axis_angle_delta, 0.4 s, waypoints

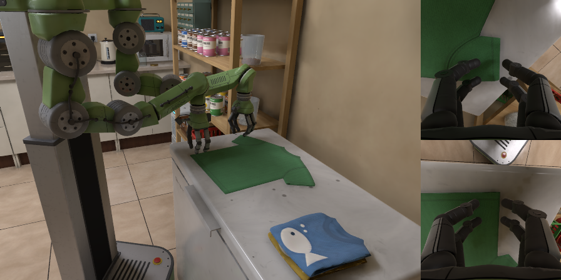R 351 139 42, 0 0 -100, -58 82 0, 36, tips 18 -26 147, 18 26 147, -18 26 147, -18 -26 147. L 511 335 42, 0 0 -100, -90 44 0, 36, tips 18 26 147, 18 -26 147, -18 -26 147, -18 25 147. Base. Camera 560 -907 560, -14 90 -42, 99 16 1

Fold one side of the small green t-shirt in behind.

right position: 0.0 0.0 -2.6; rotation: 0.79 -0.60 -0.11 0.1; gripper: 3.7; index: 0.0 0.0 0.0; middle: 0.0 0.0 0.0; ring: 0.0 0.0 0.0
left position: 0.0 0.0 -2.3; rotation: 0.09 -0.03 1.00 0.9; gripper: 3.7; thumb: 0.0 0.0 0.0; index: 0.0 0.0 0.0; middle: 0.0 0.0 0.0; ring: 0.0 0.0 0.0
base: 0.0 0.0 0.0
